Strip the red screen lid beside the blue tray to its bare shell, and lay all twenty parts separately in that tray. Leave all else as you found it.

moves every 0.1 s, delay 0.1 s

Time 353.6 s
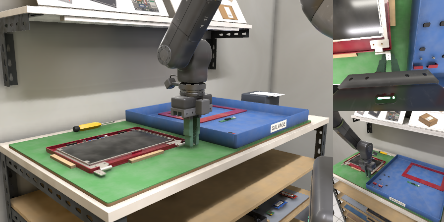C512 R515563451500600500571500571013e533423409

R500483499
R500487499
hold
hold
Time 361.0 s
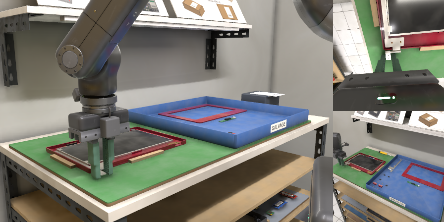C512 R466563402500600500571500571013e509427375

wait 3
R501497500
R501494500
R501487500
R500482500
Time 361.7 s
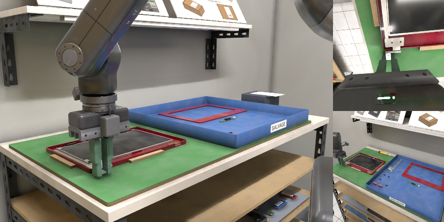C512 R466562402500600500571500571013e511426375

R501487500
hold
hold
hold
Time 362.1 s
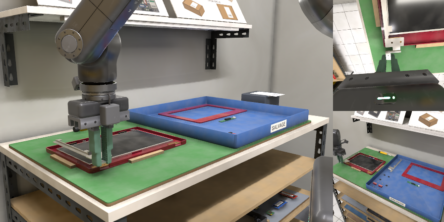C512 R466558402500600500571500571013e513424374

hold
R504497507
R508495516
R512493526
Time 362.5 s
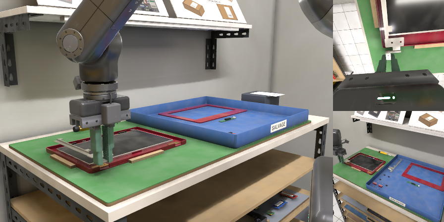C512 R467557405500600500571500571013e514423376

R516492533
R519491539
R521491544
R523492547
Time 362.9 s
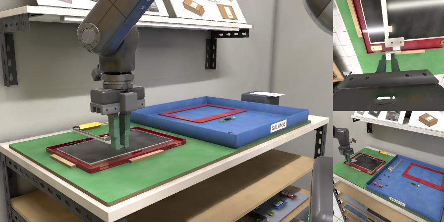C512 R475553422500600500571500571013e519422385

R524492547
R524492547
R524493547
R524494547
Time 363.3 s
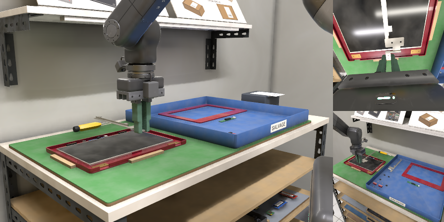C512 R486550444500600500571501571013e525422397

R524495546
R524495546
R524496547
R524498547
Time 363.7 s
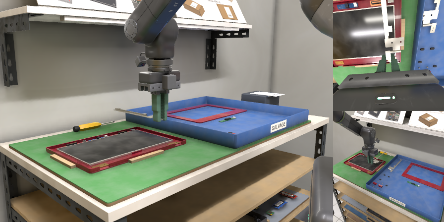C512 R496548465500600500571500571013e531424408

R525500546
R525502546
R524506545
R522510542
